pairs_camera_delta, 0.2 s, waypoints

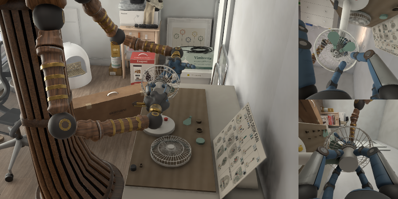R 50 -47 1682, 10 -51 85, 70 -57 -42, 50, tips 0 -33 178, 35 0 178, 0 36 177, -34 1 177. L 130 -124 1827, -18 63 -76, 55 70 45, 27, tips 0 23 179, 146 0 158, 0 -23 179, -146 0 157. Base. Camera 1886, 0 -86 -52

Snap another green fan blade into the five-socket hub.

R: position x=+0 y=+0 z=-1 grip=-15 thumb thumb_x=+0 thumb_y=+33 thumb_z=-20 index index_x=-47 index_y=+0 index_z=-31 middle middle_x=+0 middle_y=-44 middle_z=-27 ring ring_x=+44 ring_y=+0 ring_z=-28 | L: position x=+30 y=+20 z=+3 rotation rx=+8.5 ry=+1.9 rz=+5.5 grip=+1 thumb thumb_x=+0 thumb_y=+0 thumb_z=+0 index index_x=+0 index_y=+0 index_z=+0 middle middle_x=+0 middle_y=+0 middle_z=+0 ring ring_x=+0 ring_y=+0 ring_z=+0 | base forward=+0 left=+0 turn_left=+0.0
